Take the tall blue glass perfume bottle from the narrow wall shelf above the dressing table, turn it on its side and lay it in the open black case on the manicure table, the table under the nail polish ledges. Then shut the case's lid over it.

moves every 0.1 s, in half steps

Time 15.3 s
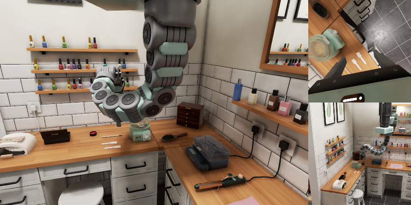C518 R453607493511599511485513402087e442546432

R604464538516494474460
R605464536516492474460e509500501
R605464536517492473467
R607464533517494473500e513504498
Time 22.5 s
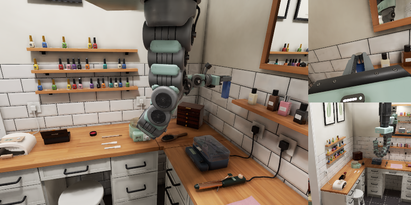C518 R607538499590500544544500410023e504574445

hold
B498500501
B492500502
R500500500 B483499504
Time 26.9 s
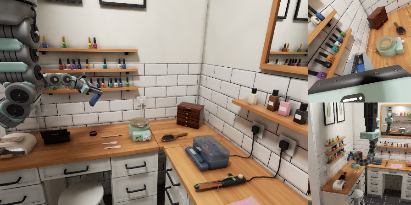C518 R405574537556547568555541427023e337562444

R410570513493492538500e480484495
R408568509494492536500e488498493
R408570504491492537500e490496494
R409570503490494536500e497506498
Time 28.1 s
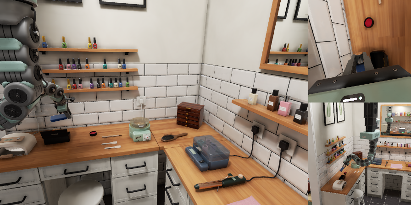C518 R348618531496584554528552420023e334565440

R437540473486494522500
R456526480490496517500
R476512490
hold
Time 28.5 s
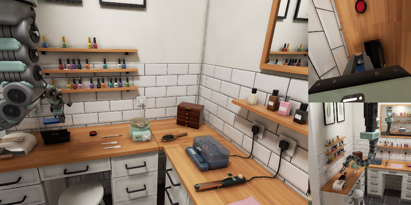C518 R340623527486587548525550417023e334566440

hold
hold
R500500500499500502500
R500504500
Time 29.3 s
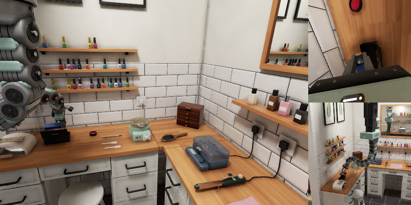C518 R340632527486589545526547415023e336570441

R498586496482500496500
R498574496477500495500
R501550498477498495500
R502530497479498496500
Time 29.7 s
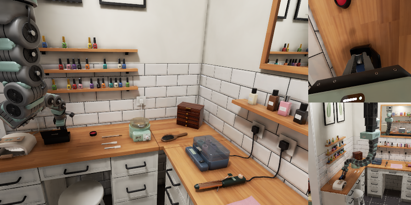C518 R340649527491595530529531409023e340575449

R501516498480500497500
R499518497479500496500
R501518498480500495500
R500516500482500496500
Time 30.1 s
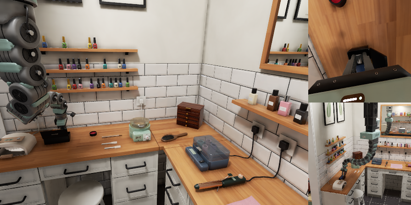C518 R340652527495598517529518406023e343574459

R499516497482500496500
R499516497482500496500
R499512502483500497500
R501514498485500498500
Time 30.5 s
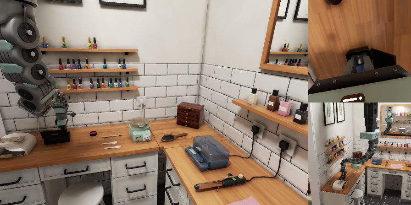C518 R340656526500600503530503405023e347572469

R503514499491500499500
R501516498
R499510497499500502500
R500504500499500502500
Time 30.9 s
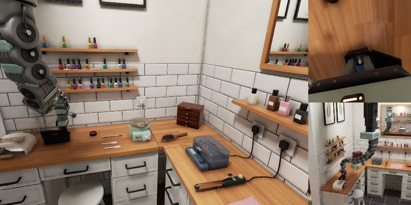C518 R340659526500600500530500405023e350572473

hold
hold
hold
hold
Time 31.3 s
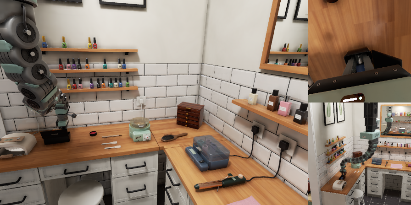C518 R340659526499600500530500404023e350572473

R499502502500500500510
R499502502500500500504
hold
hold
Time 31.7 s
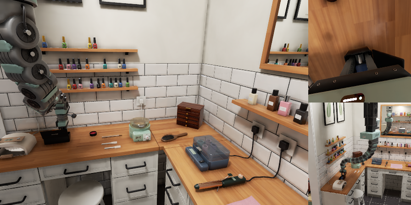C518 R340659526499600500530500404032e350572474

R502494501503500499500
R501482503506500501500
R497472501512500503500
R497472501520500505500
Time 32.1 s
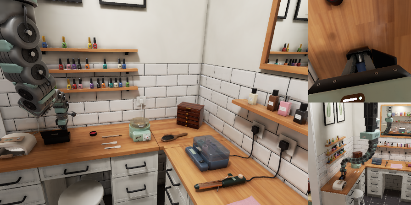C518 R340655526498600506529507405027e347572469

R496474500525500509500
R500472500528500508500
R502470501529500506507
R498470499529500506500
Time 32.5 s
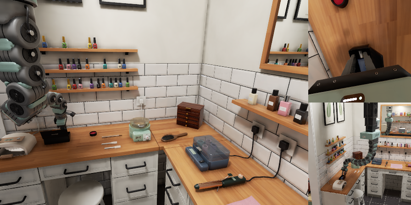C518 R340649527491596526528527408027e341573455

R492456498526500507500
R483434485523500505500e466482437
R477412481521500504500e469484432
R469406474520500505500e472484431
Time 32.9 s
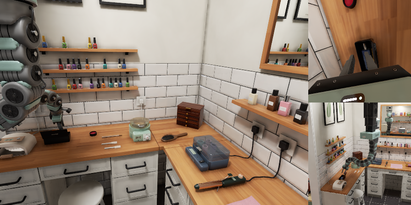C518 R337633524487590541527543414034e335571441

R471418463517500506500
R476448443511500502500
R483476433504500500500
R489494434e495502429
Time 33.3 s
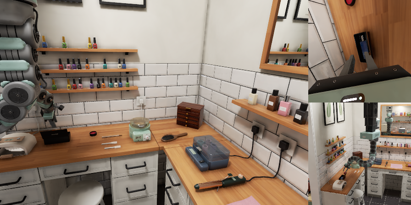C518 R333624512484587547526550417034e331567425

R496500453e505510447
R498502477e505510473
Re502504492
hold
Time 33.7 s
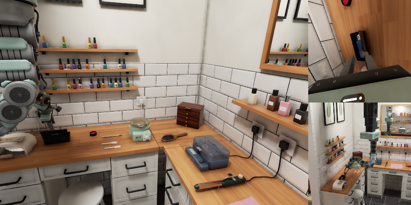C518 R332624507485587547526550417034e332568419

R499500497
hold
R500500500
hold
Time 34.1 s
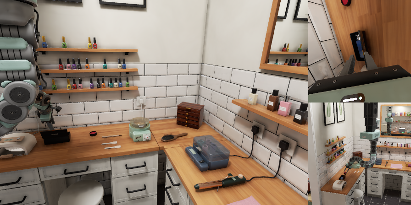C518 R332624507485587547526550417034e332568419

R500502500
R499518502
R498538508
R498540515
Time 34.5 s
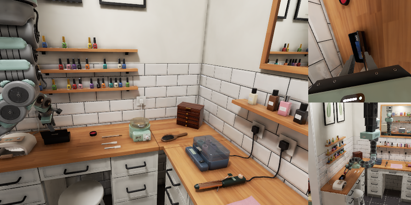C518 R332628508485587547526550417034e332570419

R493532519
R491516525
R493504531
R490500536502500501500
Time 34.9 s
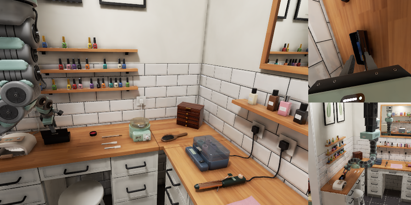C518 R331632514485587547526550417034e332572424

R487500541
R486504545
R486512550500500500500
R485524547
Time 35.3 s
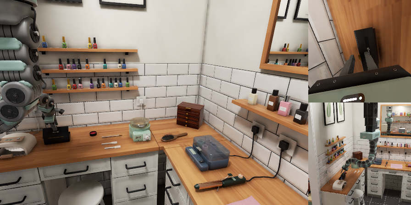C518 R327634524485587548525550417034e332572432

R487532544
R491536534
R494538525
R496534514
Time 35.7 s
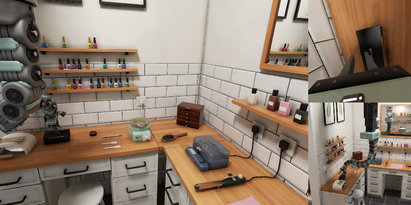C518 R325642530485587548526550417034e334575440

R496526507
R499512502
R501506498
hold
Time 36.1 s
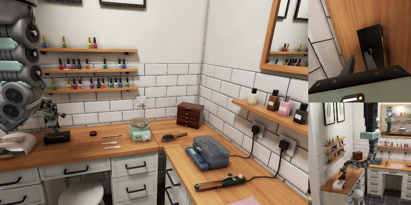C518 R325644531485587548525550417034e335577441

hold
R503486495500500500540
R505464489500500500540
R506442478500500500540
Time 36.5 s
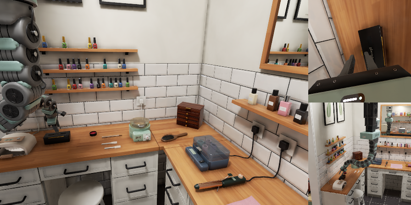C518 R326639530485586548525550417034e334575440

R508432465501500498540
R512430458500500500540e484472464
R511432460500500500540
R508442468498500499540
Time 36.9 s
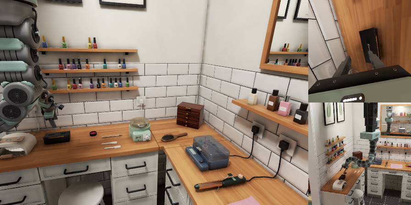C518 R328624522484586548525551418064e331569433

R504458474498500499540
R504476486498500499540
R501492494498500499536
hold
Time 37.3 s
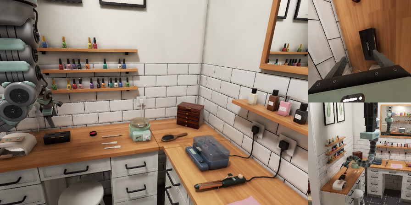C518 R329620519485587548526550417089e329566431

hold
hold
hold
hold
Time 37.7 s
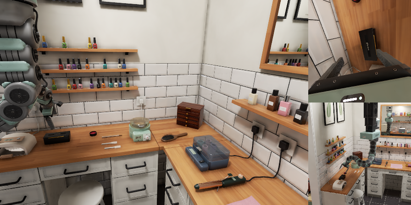C518 R329620519485587547525550417110e329566431

hold
hold
R503500499
hold
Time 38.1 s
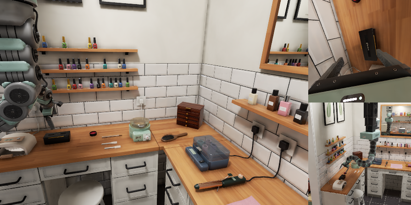C518 R329620519485587547526550417110e329566431

hold
hold
hold
hold
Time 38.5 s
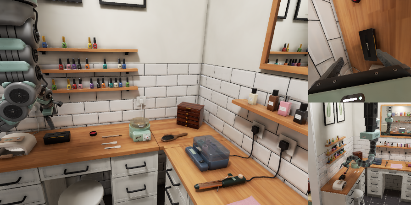C518 R329620519485587547525550417110e329566431

hold
hold
hold
hold
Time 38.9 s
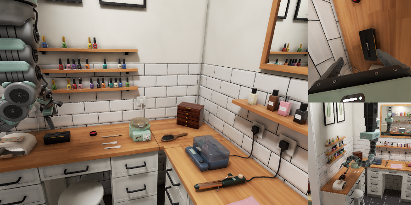C518 R329620519485587547525550417110e329566431

hold
hold
hold
hold
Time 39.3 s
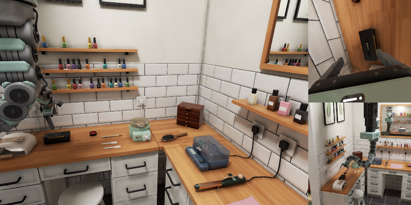C518 R329620519485587547525550417110e329566431

hold
hold
hold
hold
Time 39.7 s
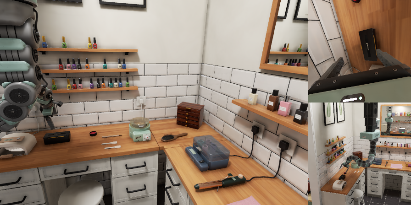C518 R329620519485587547526550417110e329566431

done
